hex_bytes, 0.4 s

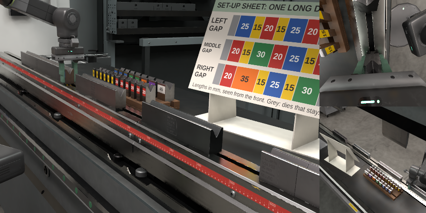R -335 297 1509, 0 100 0, -83 0 -56, 36. Base. Camera 339, 1 25 97, 100 -3 0

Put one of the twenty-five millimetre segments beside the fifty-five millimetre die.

7F8806808800800800803800800800
